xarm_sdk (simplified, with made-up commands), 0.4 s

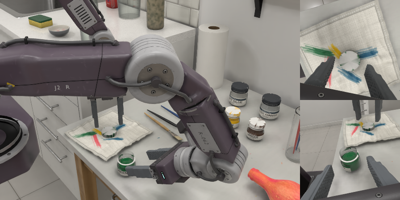R 387 -206 60, -15 85 -50, 99 17 0, 68. L 437 19 49, 0 0 -100, 88 -47 0, 62. Camera -14 -720 624, 55 66 -50, 77 -64 0
right.set_servo_cartesian([387.2, -206.0, 60.4, 179.6, -59.9, 100.2])
right.set_gripper_position(525)
left.set_servo_cartesian([436.9, 18.9, 49.1, 179.8, -0.1, 61.7])
left.set_gripper_position(479)

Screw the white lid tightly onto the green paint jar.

right.set_servo_cartesian([378.8, -163.6, 24.9, 179.6, -60.0, 100.1])
left.set_servo_cartesian([436.5, 20.4, 22.1, 179.7, -0.1, 61.7])
